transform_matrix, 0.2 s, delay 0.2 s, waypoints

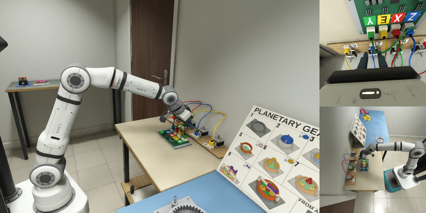R 638 -279 87, 58 -17 -79, 29 96 1, 28. Camera -80 -744 495, 68 64 -35, 70 -72 4
matrix: -0.757 0.292 0.584 0.638 0.235 0.956 -0.174 -0.279 -0.609 0.005 -0.793 0.087; gripper: 0.028

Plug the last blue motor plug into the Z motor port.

matrix: -0.798 0.292 0.527 0.573 0.248 0.956 -0.155 -0.250 -0.549 0.007 -0.836 0.144
